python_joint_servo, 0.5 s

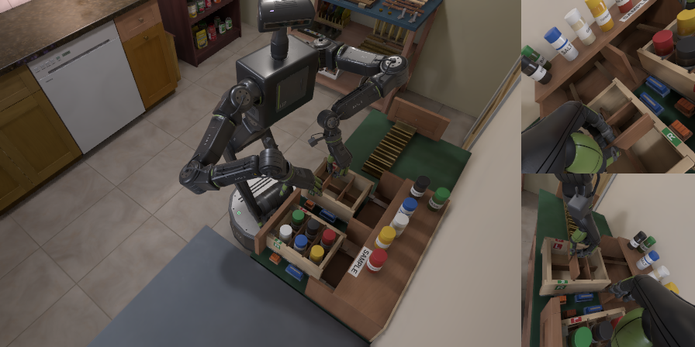R joints 47 63 -23 115 97 -87 -19, 408 -258 264, 0 1 -100, 48 88 0, 96, tips 15 -12 123, 21 106 124, 4 106 125, -13 107 122, -28 104 102. L joints 103 9 -108 116 64 -79 117, 388 -43 156, -11 -7 -99, -99 -7 12, 0, tips 17 -41 124, 21 -57 123, 5 -55 120, -10 -40 66, -21 -39 60. Torso joints 457. Base. Camera 823 -783 1213, -46 40 -79, 66 75 -1
right.servo_j([0.827, 1.097, -0.397, 2.004, 1.693, -1.525, -0.325])
right.gripper.move(0.096)
right.move_thumb(0.015, -0.012, 0.123)
right.move_index(0.021, 0.106, 0.124)
right.move_middle(0.004, 0.106, 0.125)
right.move_ring(-0.013, 0.107, 0.122)
right.move_little(-0.028, 0.104, 0.102)
left.servo_j([1.800, 0.164, -1.892, 2.029, 1.125, -1.374, 2.050])
left.gripper.move(0.000)
left.move_thumb(0.017, -0.041, 0.124)
left.move_index(0.021, -0.057, 0.123)
left.move_middle(0.005, -0.055, 0.120)
left.move_ring(-0.010, -0.040, 0.066)
left.move_little(-0.021, -0.039, 0.060)
torso.move(0.457)
base.move(0.000, 0.000, 0.000)

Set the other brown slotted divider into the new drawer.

left.servo_j([1.744, 0.142, -1.959, 2.009, 1.044, -1.341, 2.092])
left.move_thumb(0.018, -0.059, 0.117)
left.move_index(0.021, -0.048, 0.119)
left.move_middle(0.005, -0.048, 0.117)
